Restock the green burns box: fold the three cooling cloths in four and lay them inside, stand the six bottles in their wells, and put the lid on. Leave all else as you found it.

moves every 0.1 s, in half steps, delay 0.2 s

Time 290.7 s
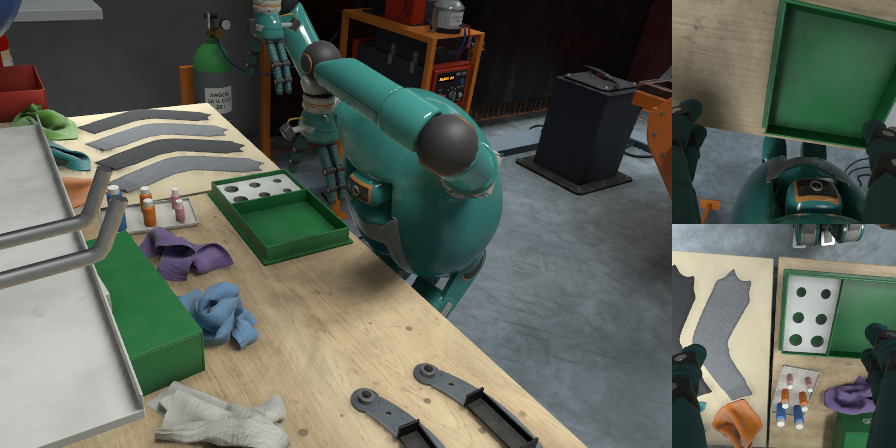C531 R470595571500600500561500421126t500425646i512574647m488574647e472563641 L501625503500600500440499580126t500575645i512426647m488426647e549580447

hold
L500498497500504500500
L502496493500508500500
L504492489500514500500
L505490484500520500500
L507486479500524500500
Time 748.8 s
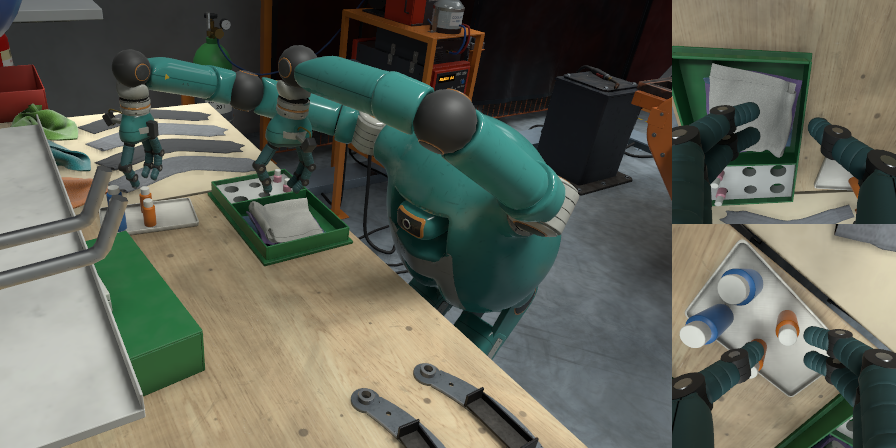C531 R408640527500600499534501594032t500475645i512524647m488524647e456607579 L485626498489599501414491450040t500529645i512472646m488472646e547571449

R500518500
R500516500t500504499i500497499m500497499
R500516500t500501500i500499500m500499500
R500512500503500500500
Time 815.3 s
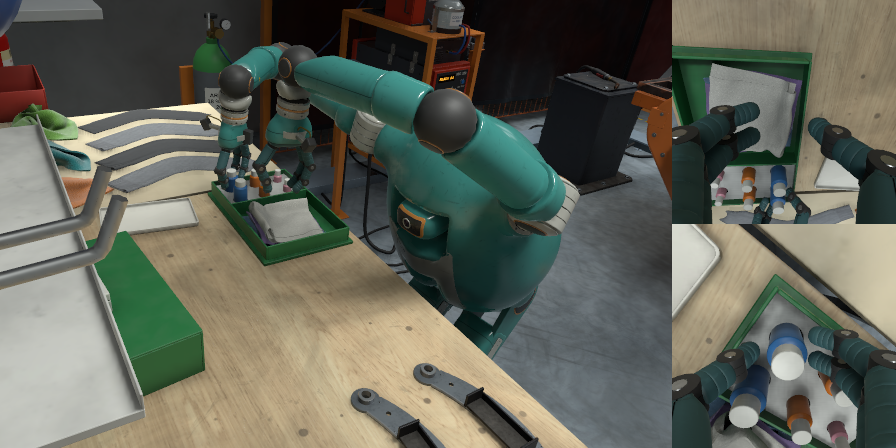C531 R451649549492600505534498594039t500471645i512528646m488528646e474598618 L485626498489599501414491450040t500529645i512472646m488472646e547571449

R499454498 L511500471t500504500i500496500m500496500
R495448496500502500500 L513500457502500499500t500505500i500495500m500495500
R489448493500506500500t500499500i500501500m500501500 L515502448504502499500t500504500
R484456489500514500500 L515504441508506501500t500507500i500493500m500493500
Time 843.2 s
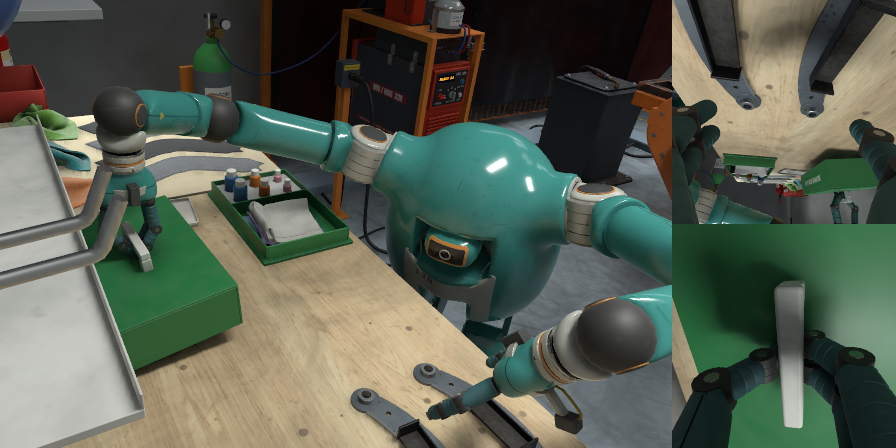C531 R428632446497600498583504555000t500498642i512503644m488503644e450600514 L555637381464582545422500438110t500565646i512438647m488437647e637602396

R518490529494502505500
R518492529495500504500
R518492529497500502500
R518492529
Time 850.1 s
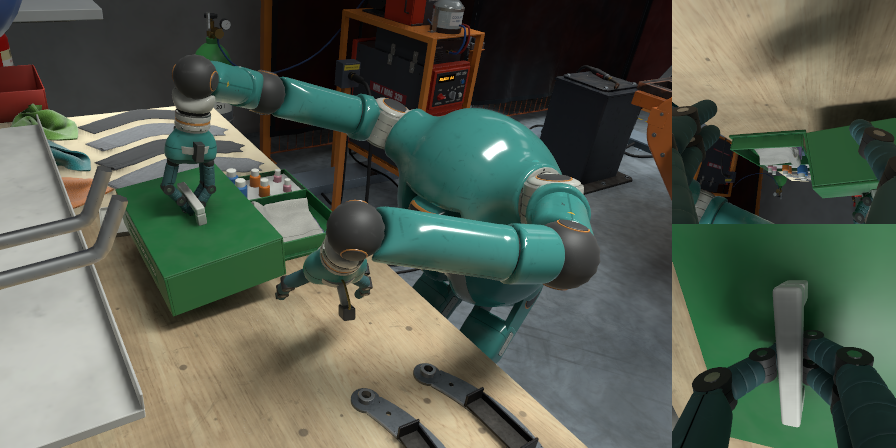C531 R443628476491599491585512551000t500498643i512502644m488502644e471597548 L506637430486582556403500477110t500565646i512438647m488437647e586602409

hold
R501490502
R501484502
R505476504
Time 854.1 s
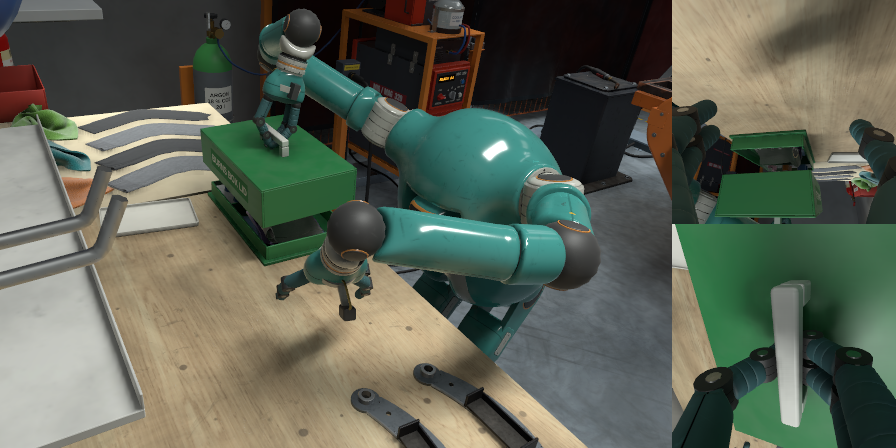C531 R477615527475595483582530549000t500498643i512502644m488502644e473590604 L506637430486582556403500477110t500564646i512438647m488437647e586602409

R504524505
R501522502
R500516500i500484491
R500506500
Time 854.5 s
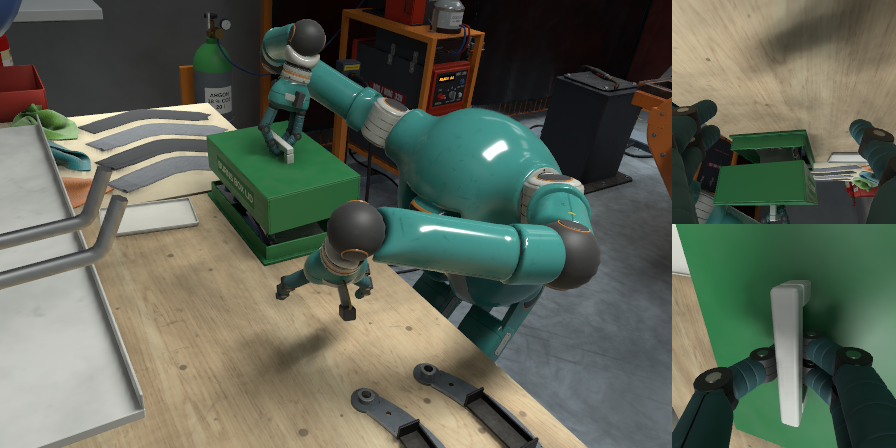C531 R478620530475595483582530549000t500498643i512502644m488502644e474591607 L506637430486582556403500477110t500564646i512438647m488437647e586602409

hold
Rm500483490
hold
R501498502t500518489
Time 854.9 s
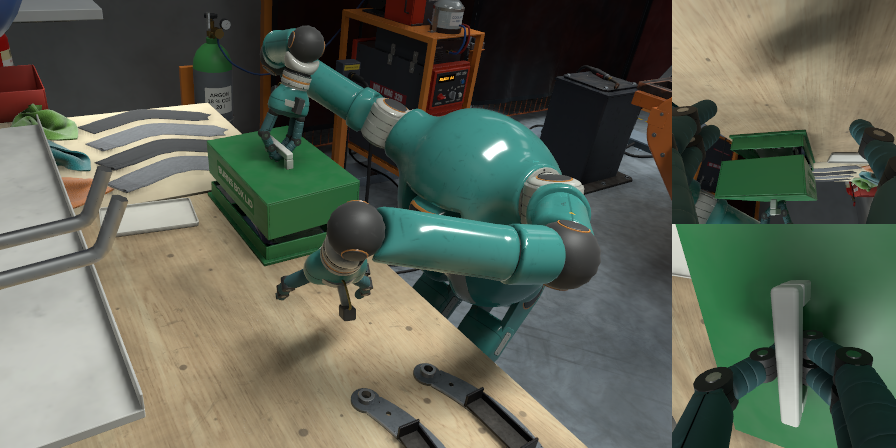C531 R478623529475595483582530549000t500498643i512502644m488502644e474592607 L506637430486582556403500477110t500565646i512438647m488437647e586602409

R501500502
hold
R500502500498500501500
R500504500
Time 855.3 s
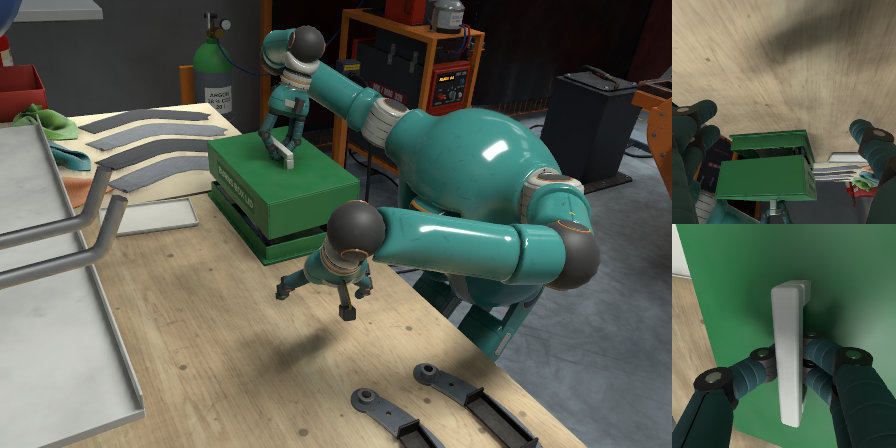C531 R478623530475595483582530549000t500498643i512502644m488502644e474592608 L506637430486582556403500477110t500564646i512438647m488437647e586602409

R500506500500502503500
R501506502498502504500
R501508502
R500506503498500501500
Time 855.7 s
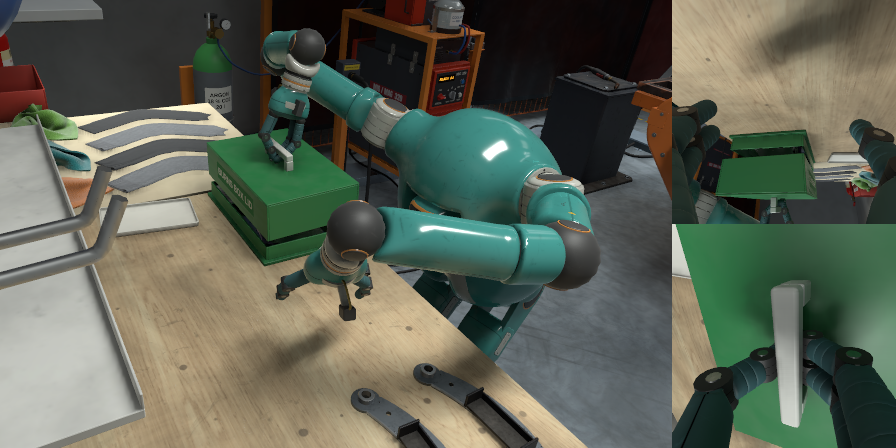C531 R478624530473595482582532548000t500498643i512502644m488502644e474592609 L506637430486582556403500477110t500564646i512438647m488437647e586602409

R498506501498500501500
R500504500498500501500
R501504502498500501500
hold
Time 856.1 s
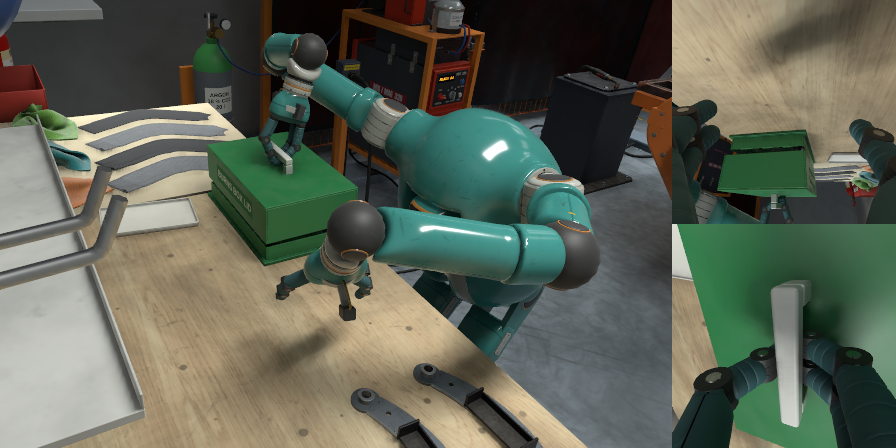C531 R478626530472594481581534547000t500498643i512502644m488502644e475593610 L506637430486582556403500477110t500564646i512438647m488437647e586602409

hold
R500498500
hold
Rt500520487m500482490
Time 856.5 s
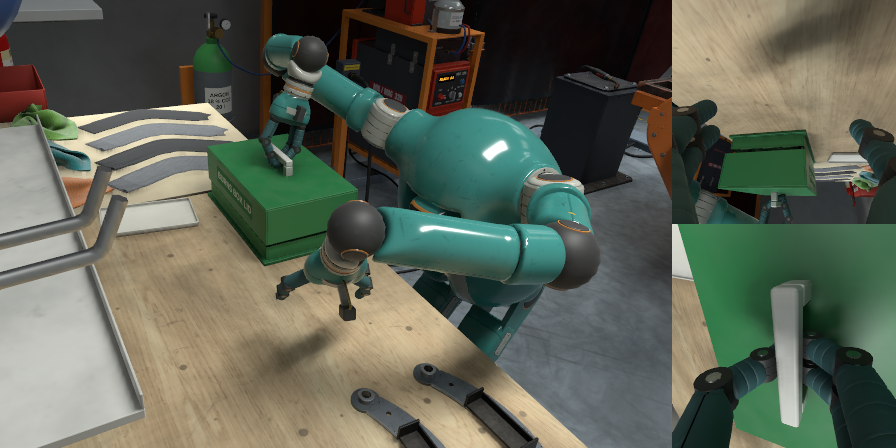C531 R478627530471594480581535547000t500498643i512502644m488502644e475593611 L506637430486582556403500477110t500564646i512438647m488437647e586602409

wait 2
R502500499500500503500t500519488
hold
R500500500i500483490
R500502500
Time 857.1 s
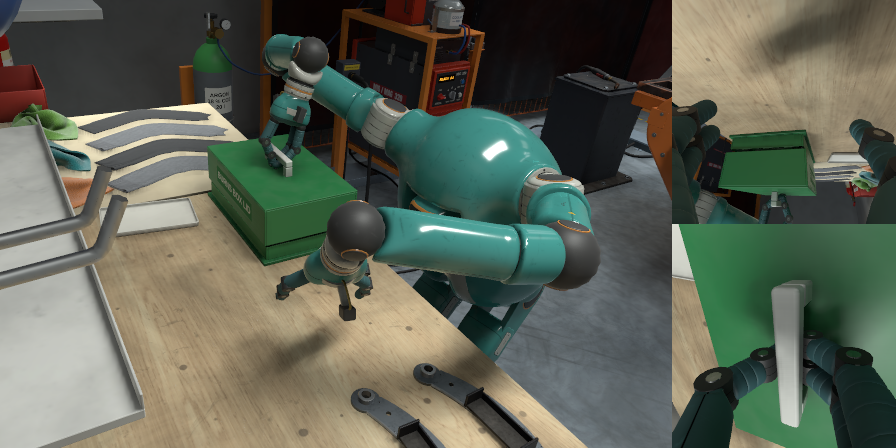C531 R478627530470593480581536547000t500498643i512502644m488502644e475593611 L506637430486582556403500477110t500564646i512438647m488437647e586602409

hold
R502502499
R502502499
R500502500
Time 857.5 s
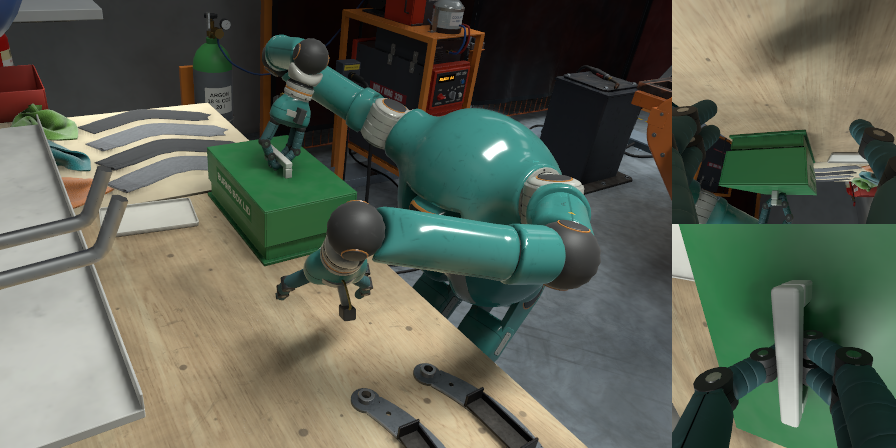C531 R478628530470593480581536547000t500498643i512502644m488502644e475593611 L506637430486582556403500477110t500564646i512438647m488437647e586602409

R500502500
R501504502
R501504502
R500504500
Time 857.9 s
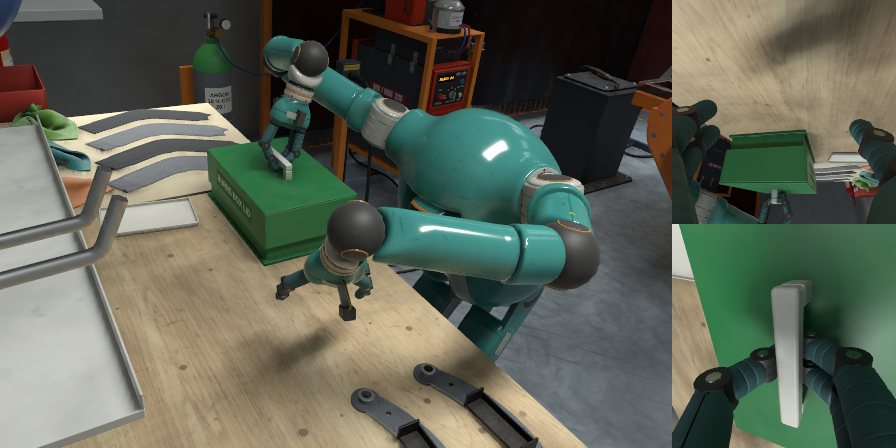C531 R478629530470593480581536547000t500498643i512502644m488502644e475594611 L506637430486582556403500477110t500564646i512438647m488437647e586602409

R500504500
R500506500
R501506502
R501506502
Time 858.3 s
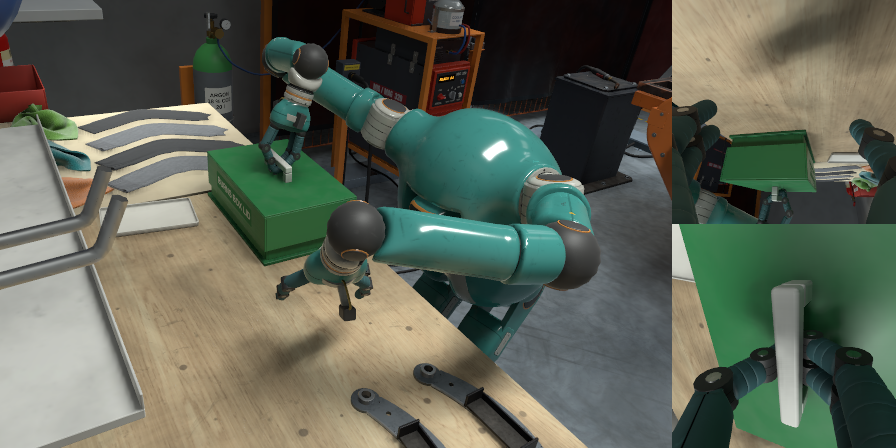C531 R478631530470593480581536547000t500498643i512502644m488502644e475594611 L506637430486582556403500477110t500564646i512438647m488437647e586602409

R502506499
R502508499
R500508500
R501506502
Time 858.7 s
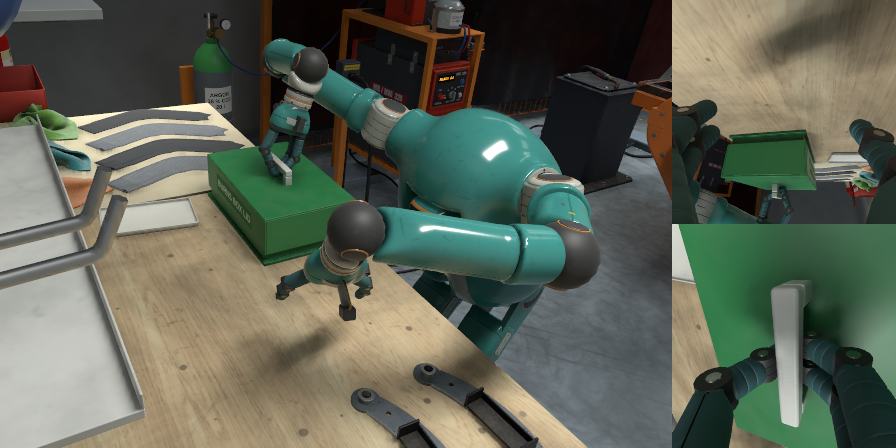C531 R478633530470593480581536547000t500498643i512502644m488502644e475595611 L506637430486582556403500477110t500565646i512438647m488437647e586602409

R501508502
R500508500
R500508500i500484491
R503508500
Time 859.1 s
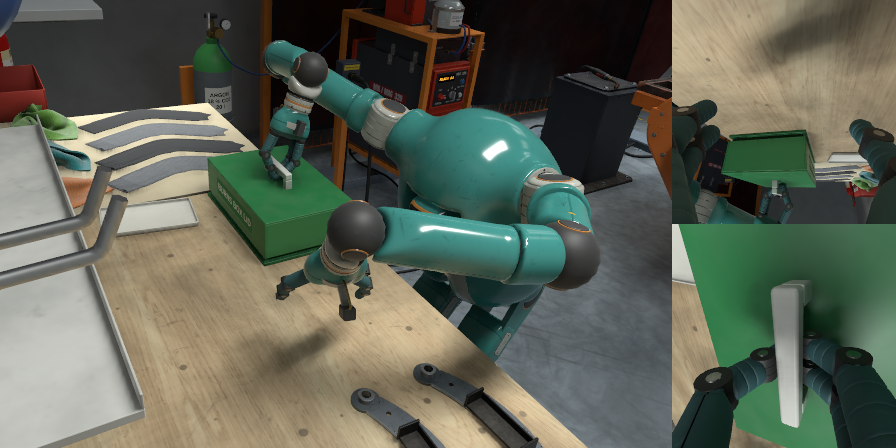C531 R478635530470593480581536547000t500498643i512502644m488502644e475595612 L506637430486582556403500477110t500564646i512438647m488437647e586602409

R501510502
R500510500
R500508500
R500496500
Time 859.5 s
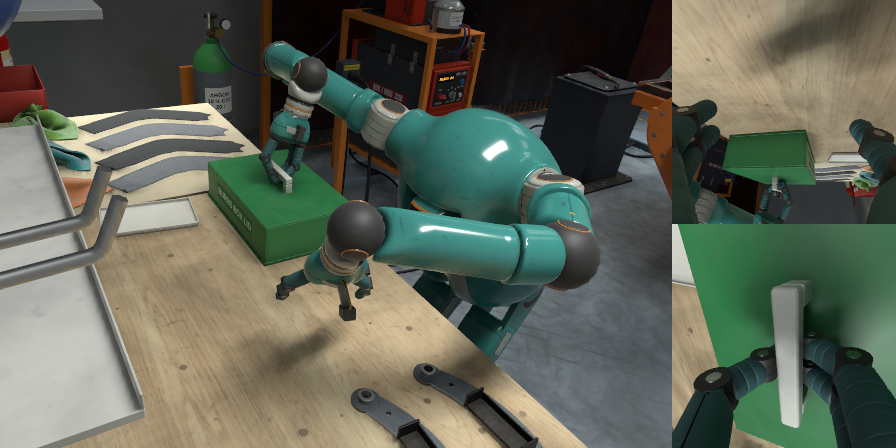C531 R478637530470593480581536547000t500498643i512502644m488502644e475596612 L506637430486582556403500477110t500564646i512438647m488437647e586602409

Ri500484491
hold
hold
hold
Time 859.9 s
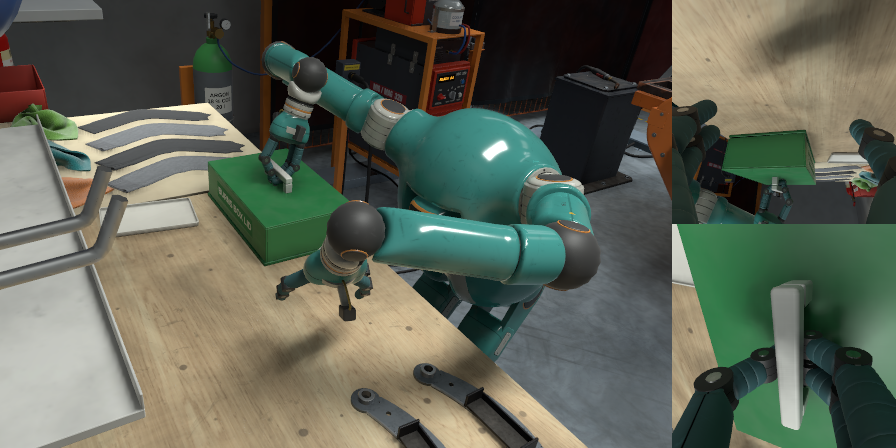C531 R478637530470593480581536547000t500499643i512501644m488501644e475596612 L506637430486582556403500477110t500564646i512438647m488437647e586602409

hold
R500500500
R500504500
R503510500
R503512500
R501514502i500486493
hold
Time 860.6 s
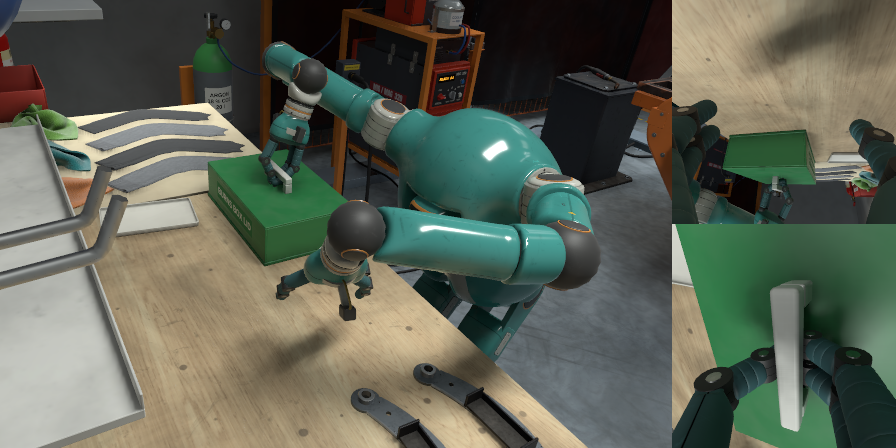C531 R478638530469593480581537547000t500499643i512501644m488501644e475596612 L506637430486582556403500477110t500564646i512438647m488437647e586602409

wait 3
R500516500
hold
R501514502
hold
hold
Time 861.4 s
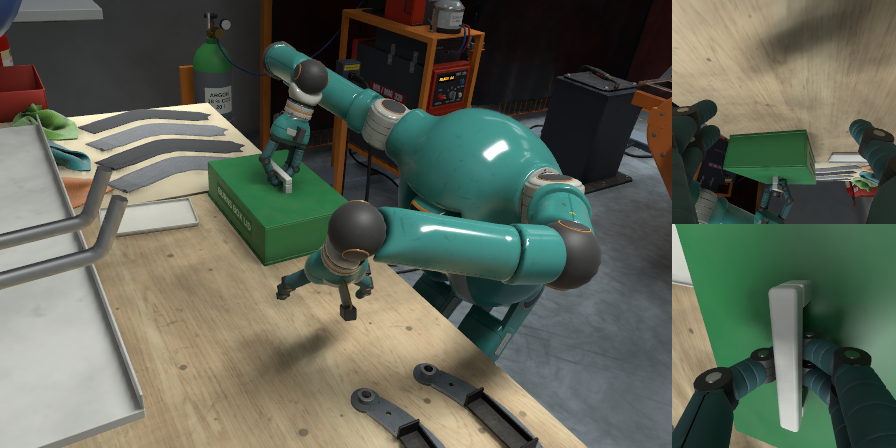C531 R478638530469593480580537546000t500499642i512500644m488501644e475596612 L506637430486582556403500477110t500564646i512438647m488437647e586602409

hold
hold
hold
hold
R500516500
hold
hold
R501514502
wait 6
R501512502
hold
R501510502
hold
R501508502
hold
R501506502
R501504502
hold
R501502502
hold
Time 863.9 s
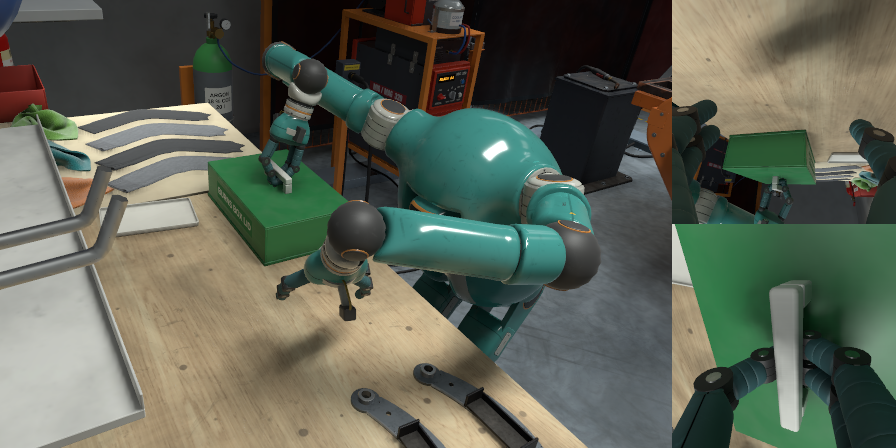C531 R478638530470593480581536547000t500499642i512501644m488501644e475596612 L506637430486582556403500477110t500564646i512438647m488437647e586602409

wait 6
R501500502
hold
R500498500
hold
R501496502i500486492
hold
R500494500
hold
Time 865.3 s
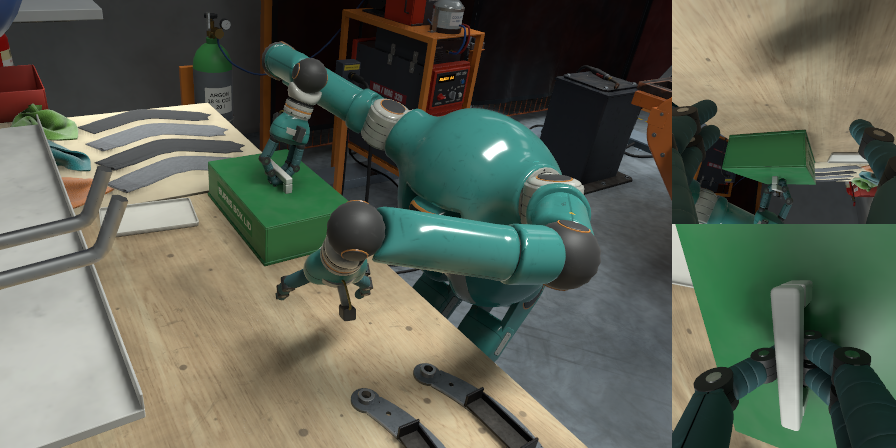C531 R478638530470593480581536547000t500499642i512501644m488501644e475596612 L506637430486582556403500477110t500564646i512438647m488437647e586602409

R502494499
hold
R500494500
hold
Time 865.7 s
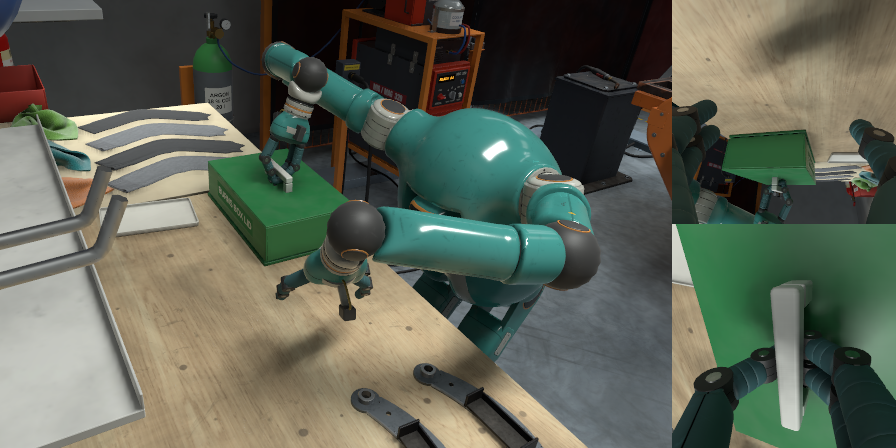C531 R478637530470593480581536547000t500499642i512501644m488501644e475596612 L506637430486582556403500477110t500564646i512438647m488437647e586602409

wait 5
R500500500
R500506500
R500512500
R500514500
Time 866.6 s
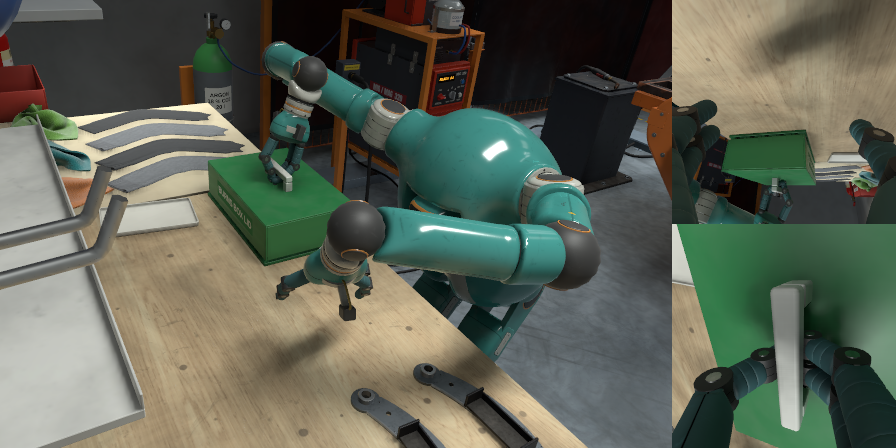C531 R478637530470593480581536547000t500499642i512501644m488501644e475596612 L506637430486582556403500477110t500564646i512438647m488437647e586602409

R500518500
R500522500
R500526500m500485492
R500528500
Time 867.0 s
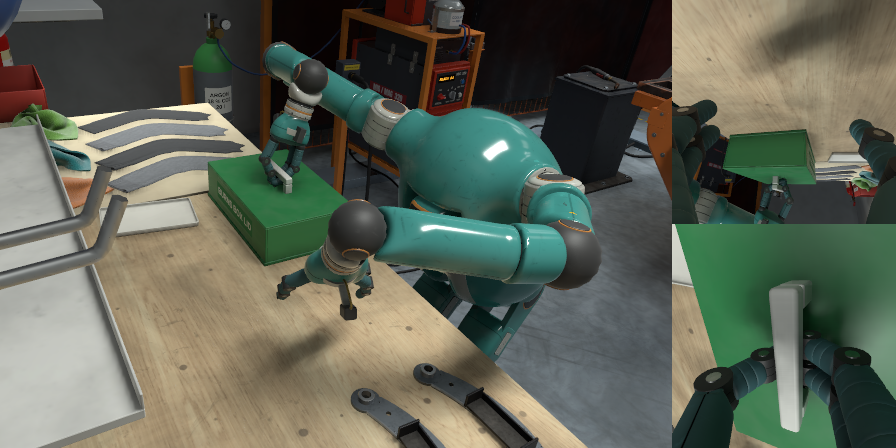C531 R478638530469593480580537546000t500499642i512500644m488501644e475596612 L506637430486582556403499477110t500564646i512438647m488437647e586602409

R500528500502498496500
hold
R500530500
hold
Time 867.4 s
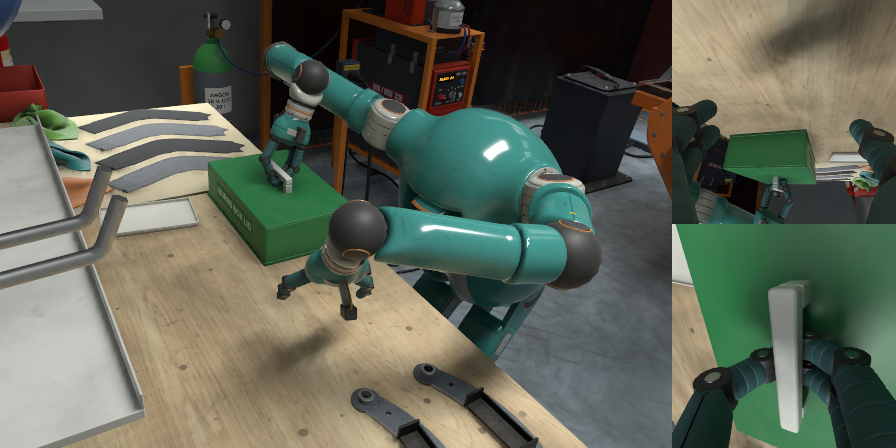C531 R478638530468592479580538546000t500499642i512500643m488500644e475597613 L506637430486582556403500477110t500564646i512438647m488437647e586602409

hold
hold
hold
hold
R500528500
hold
R500530500
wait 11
R500526500
R500524500
R500522500
R500520500
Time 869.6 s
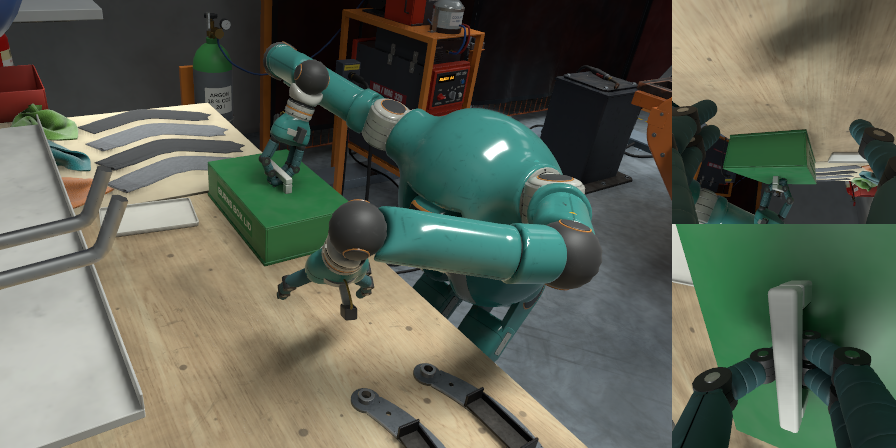C531 R478638530468593479580538547000t500499642i512500643m488500644e475597613 L506637430486582556403500477110t500564646i512438647m488437647e586602409

R500516500
R500514500
R500512500
R500510500
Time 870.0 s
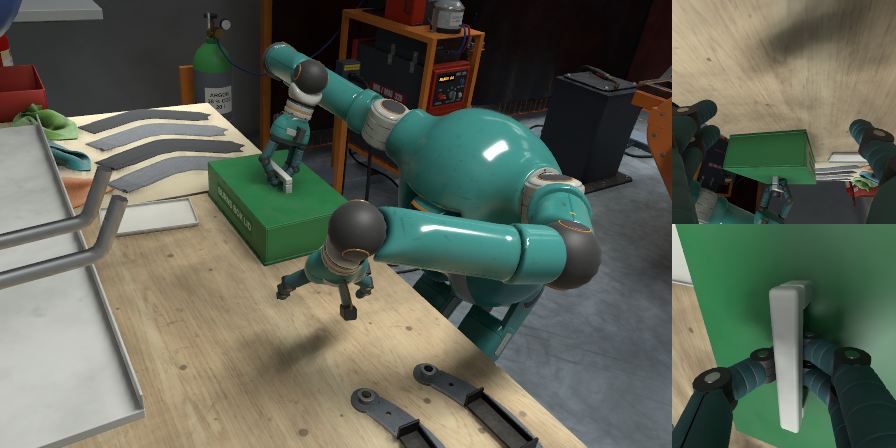C531 R477638530469593479580537547000t500499642i512500643m488500644e475597613 L506637430486582556403500477110t500564646i512438647m488437647e586602409

R500506500
R500504500
R500502500
R500500500
hold
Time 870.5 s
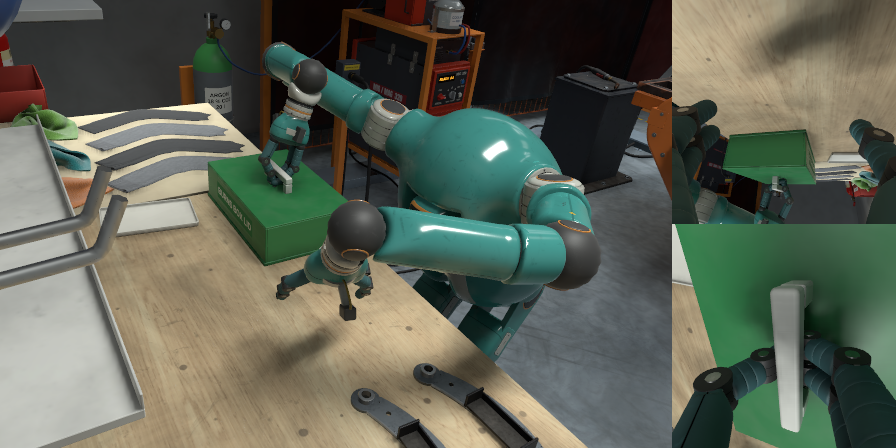C531 R477638530470593480580536547000t500499642i512500644m488501644e475597612 L506637430486582556403500477110t500564646i512438647m488437647e586602409

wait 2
R500502500t500510495i500493497m500492496
Rt500500499i500499500m500499500
Rt500499500i500501500m500501500
Rt500498500i500503500m500503500
Rt500499499i500504500m500504500
hold
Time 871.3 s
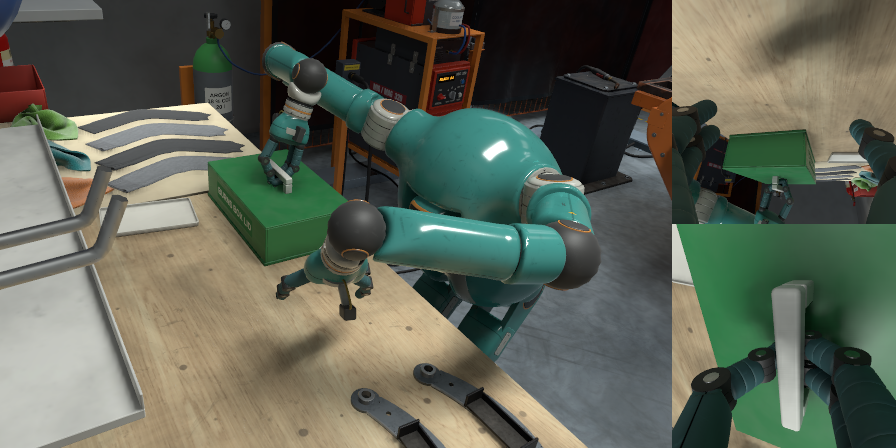C531 R477638530470593480580536547000t500496643i512501644m488501645e475597612 L506637430486582556403500477110t500564646i512438647m488437647e586602409

Rt500499500
hold
Rt500494502i500507502m500507502
R500502500t500491503i500509503m500509503
R500500500t500488503i500512503m500512503
Ri500513503m500512503
